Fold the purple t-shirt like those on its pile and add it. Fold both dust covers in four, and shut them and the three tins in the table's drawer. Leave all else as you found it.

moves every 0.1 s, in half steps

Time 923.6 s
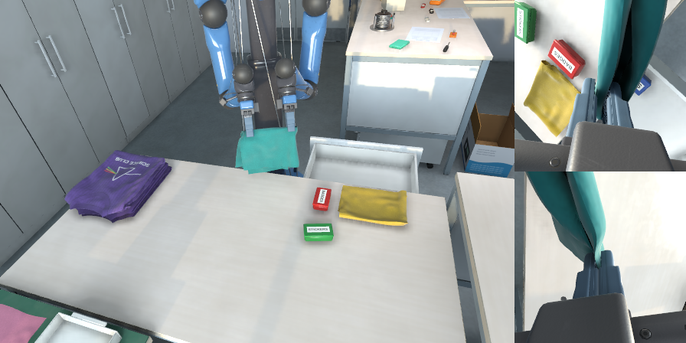C539 R479681519504587451508451413004e454682604 L519680523504587451492549587012e542679607

R548498502500496498500 L547498508498496498500
R548498502498496498500 L547498508500496500500
R546498502498496500500 L546498506500496500500
R542498504500496500500 L542500506498496500500
R540498504500496500500 L540498506498496500500
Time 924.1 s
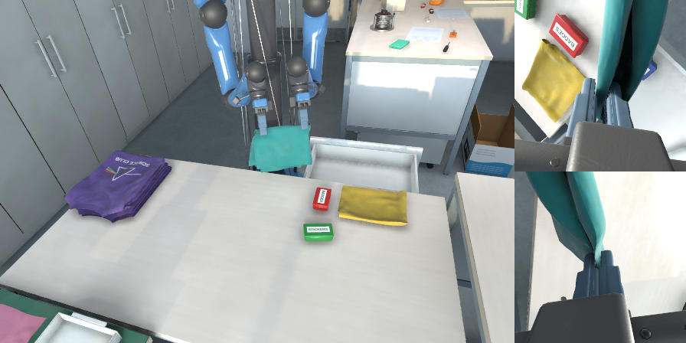C539 R492680520506587451511451414004e458681602 L531680525506587450489550586012e547681611

R538498503 L538498505
R534498503498498500500 L534500505500498498500
R528500502498496500500 L528500504
R516500501 L516500503500498500500
hold
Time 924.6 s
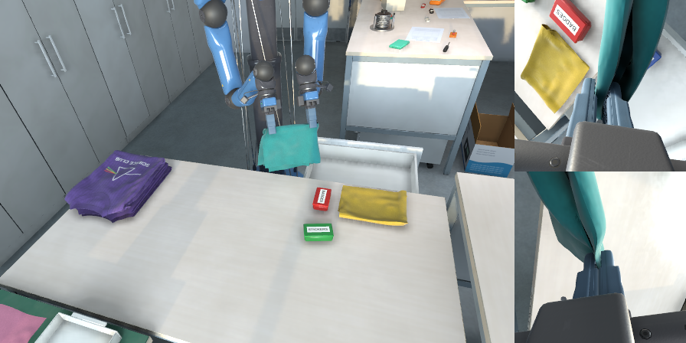C539 R499680520507586450513450415004e461680601 L538680526507587451488550586012e550682613

hold
hold
hold
hold
hold
B502498505
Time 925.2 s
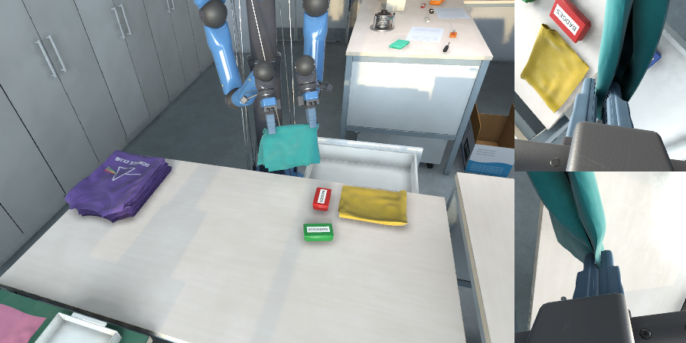C539 R499680520507586450513450415004e461680601 L538680526507587451487550586012e550682613

B505494515
B509489526
B512484536
B516480546
L498500498 B519477555
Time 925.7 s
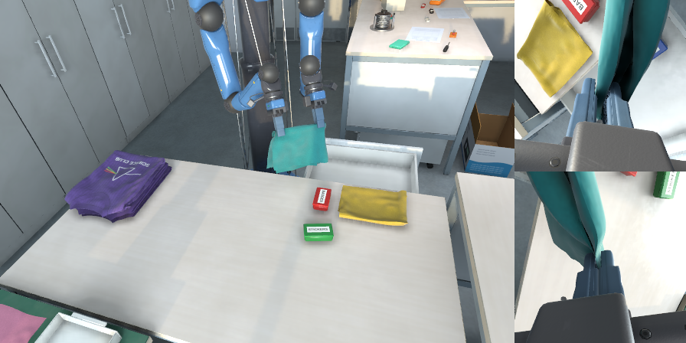C539 R509680514514586451524449417004e460680591 L547680525514587452476550583012e547682613

B522475563
B524473569
R503500499 B525472572
B526470574
B527470576
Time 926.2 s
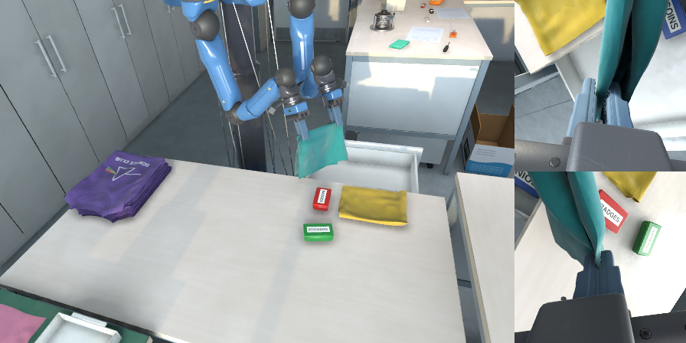C539 R531680505526586457546450427004e463680567 L565680526526587457454550574004e541682611

B527470576
L500500500500500500495 B525471573
B524472570
B522475564
B519477556
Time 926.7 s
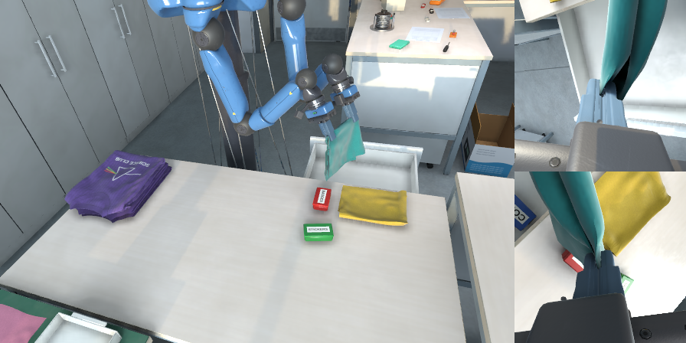C539 R554680503537586466564450442004e473680544 L581680532537587466436550559003e536682608

B516480548
B513484539
B510489529
B506493518
R500498503500500500500
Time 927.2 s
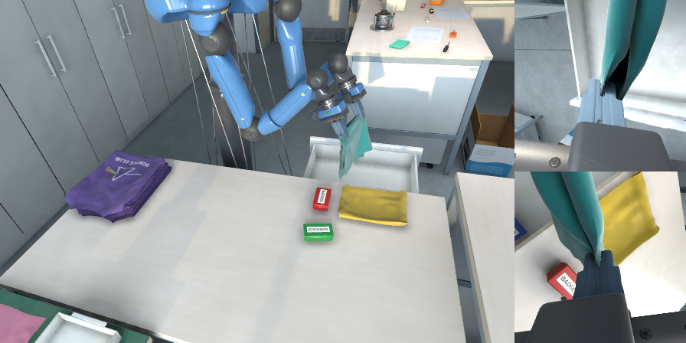C539 R565680504541586470570450449004e480680533 L588680536540587471430550551003e533682606

L500498503
hold
hold
hold
hold
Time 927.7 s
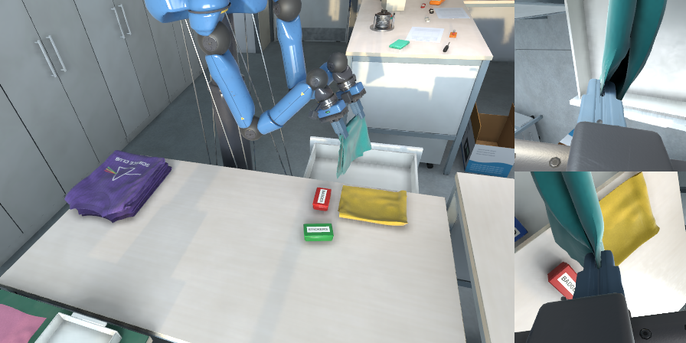C539 R564680504541586470570450449004e480680533 L588680536540587470430550551003e533682606

hold
hold
hold
hold
hold
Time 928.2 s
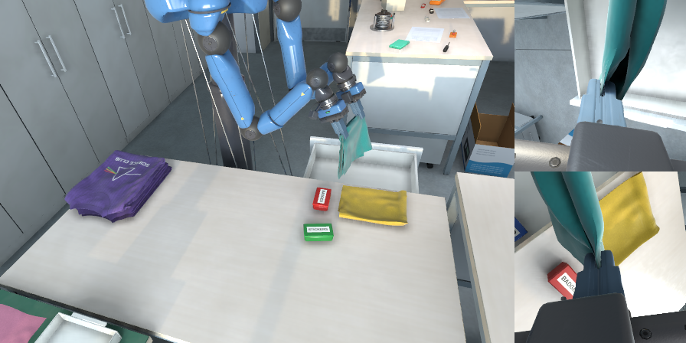C539 R564680504541586470570450449004e480680533 L588680536540587470430550551003e533682605

hold
hold
hold
hold
hold
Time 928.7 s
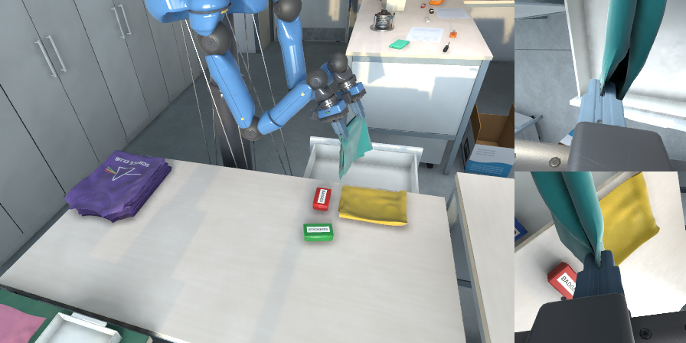C539 R564680504541586470570450449004e480680533 L588680536540587470430550551003e533682606

hold
hold
hold
hold
hold
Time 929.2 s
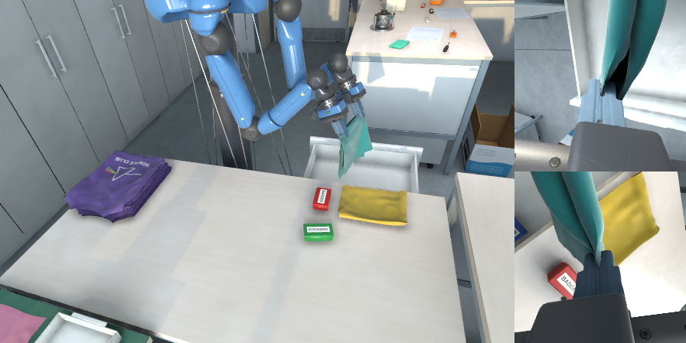C539 R564680504541586470570450449004e480680533 L588680536540587470430550551003e533682606

hold
hold
hold
hold
hold
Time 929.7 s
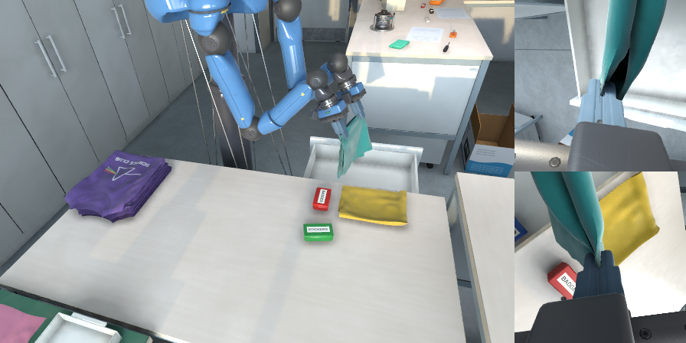C539 R564680504541586470570450449004e480680533 L588680536540587470430550551003e533682606

hold
hold
hold
R509500505500498500500 L508500506500498500500
R520500512500496500500 L515502516500496500500
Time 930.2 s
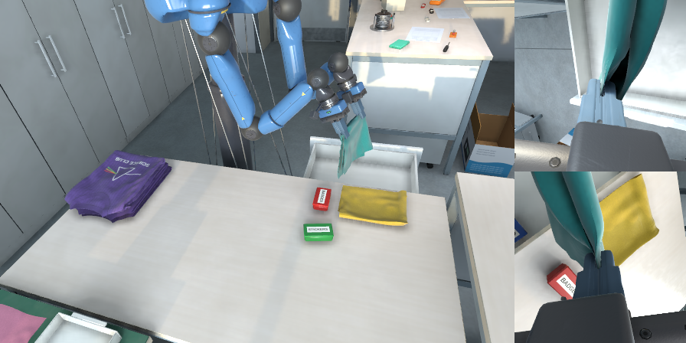C539 R566680505541586471570450450004e480680533 L589680537541587471430550551003e533682606

R528502516500496500500 L521502519500496500500
R531502516500496500500 L525502521500494500500
R534502516500494500500 L527504524500492500500
R536504519500492500500 L529506526500492500500
R539506520500492500500 L530506524500494500500
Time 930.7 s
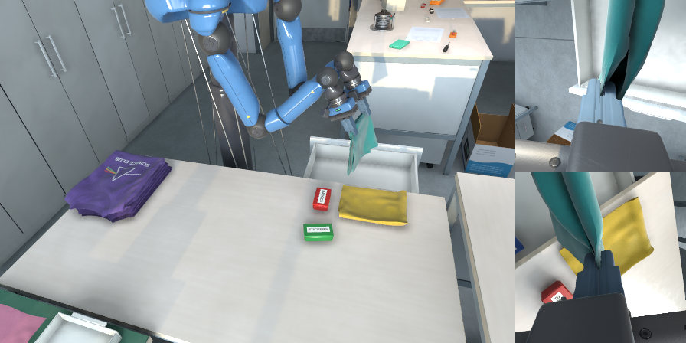C539 R574681509542587473573450453004e486678534 L595681543542587473427550547003e534682608

R542506517500492500500 L535506523500492500500
R545508517500492500500 L537508524500492500500
R548508518500492500500 L537508524502492499500
R548510515500492500500 L539510522502490499500
R548510515502492499500 L541510518499490498500
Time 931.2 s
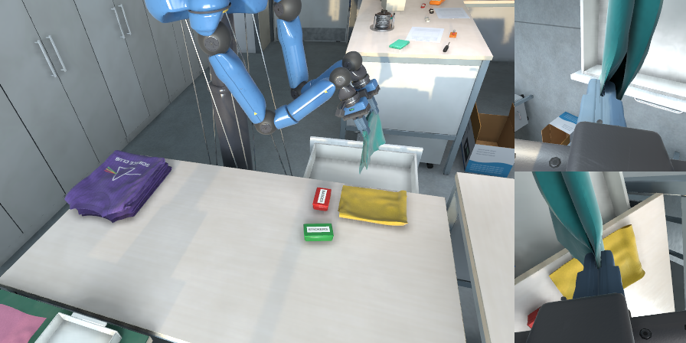C539 R588684514544587476577450460004e494675534 L607684550544587477423550540003e536682609

R549510512502492499500 L540512514499490498500
R550512508500492500500 L540512508500490500500
R551512505500492500500 L542514504500492500500
R549512504499492498500 L542514504500494500500
R548514499499494498500 L540516501500496500500
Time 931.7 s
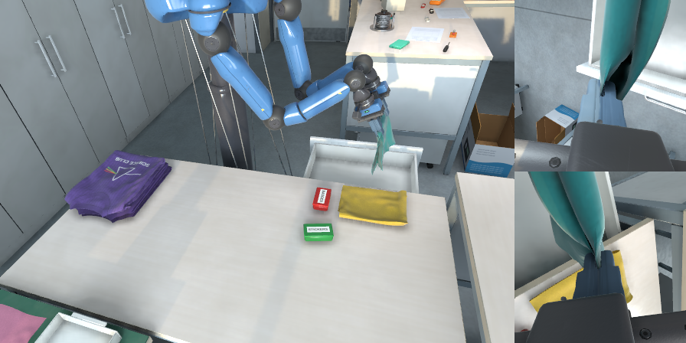C539 R603688516546587480579450465004e503671534 L619688552546587480421550535003e540681607

R547516500500494500500 L540516501500496500500
R547518500 L540516501499494498500
R544520500502496499500 L538518502499494498500
R543520499502494499500 L537520501500496500500
R542518497 L536520499500496500500
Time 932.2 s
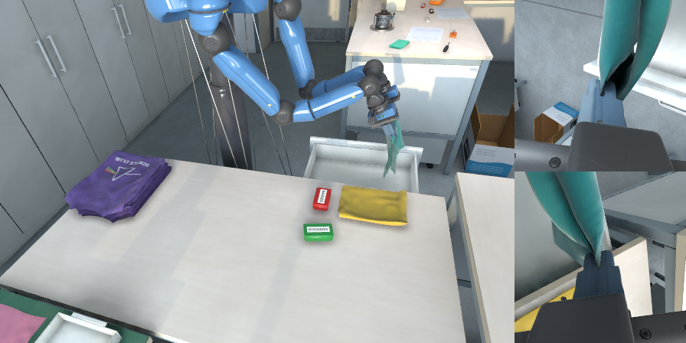C539 R616694516546587482581451469004e511665533 L630694552546587482419550531003e545680605

R538518500499496498500 L533520499500496500500
R536518499499496498500 L530518502500496500500
R532516498500496500500 L528516503500496500500
R529514497500496500500 L524514501500496500500
R526514497 L522512498
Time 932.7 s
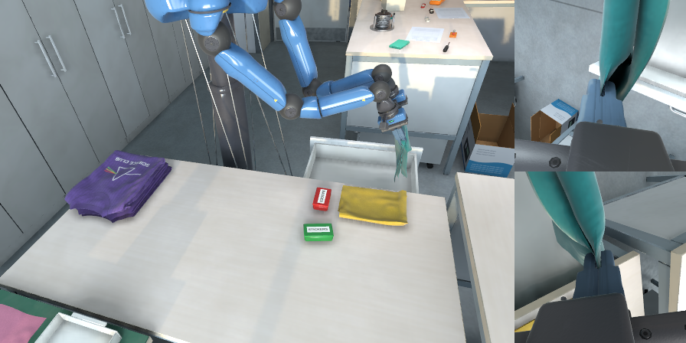C539 R624698515547587483582450471004e518659532 L637698552547587483418550529003e549678604

R520512496 L518512500499498498500
R510506497500498500500 L511506501
R503500500
hold
hold
